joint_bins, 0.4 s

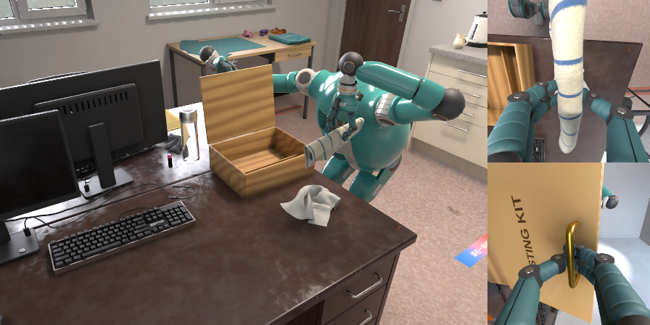R joints 72 73 3 88 142 -86 -47, 503 -233 336, -1 98 -22, 1 22 98, 0, tips 0 0 141, 12 0 145, -12 2 144. L joints 155 92 -89 116 -56 103 149, 404 256 264, 1 0 -100, 0 100 0, 23, tips 0 22 145, 12 -19 147, -12 -16 147. Torso joints 323. Base. Camera 1295 1004 810, -48 -71 -51, -83 56 1

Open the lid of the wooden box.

128 128 128 128 128 128 128 0 128 128 128 128 128 128 128 128 128 128 128 128 128 128 128 128 17 128 128 128 128 128 128 128 128 128 128 128 128 128
